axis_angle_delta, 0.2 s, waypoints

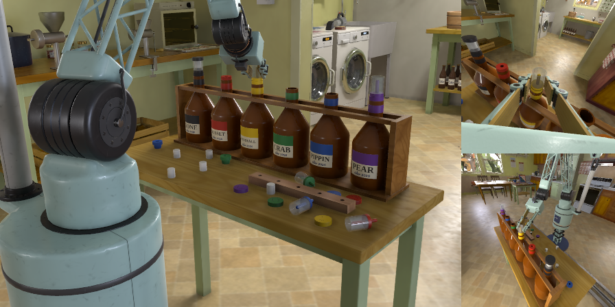R 880 329 317, 78 39 -49, 45 -89 0, 36. Camera -404 -779 586, 68 66 -32, 69 -73 -3

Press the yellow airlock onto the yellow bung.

position: -0.1 0.0 -0.1; rotation: -0.51 0.86 -0.01 1.1; gripper: 5.0
